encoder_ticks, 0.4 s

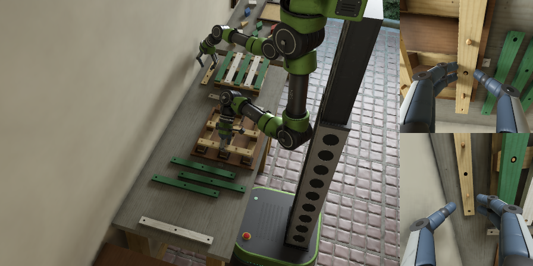R joints 28 12 73 22 -51 145, 551 -440 931, 0 0 -100, -100 4 0, 37, tips 0 -28 145, 12 27 147, -12 27 146. L joints -35 -15 102 -32 -107 -61, 310 125 923, -1 -4 -100, 4 100 -4, 25, tips 0 20 144, 12 -22 146, -12 -22 146. Torso joints 837. Base. Camera 60 1356 2231, 20 -68 -70, -96 -29 0
2372,2186,2882,2296,1472,3699,37,0,-28,145,12,27,147,-12,27,146,1653,1872,3210,1679,835,1350,25,0,20,144,12,-22,146,-12,-22,146,837,0,0,2048

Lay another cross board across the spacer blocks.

2372,2186,2882,2296,1472,3699,38,0,-27,145,12,27,146,-12,27,146,1654,1878,3182,1683,855,1363,11,0,-8,130,12,4,135,-12,4,136,837,0,0,2048
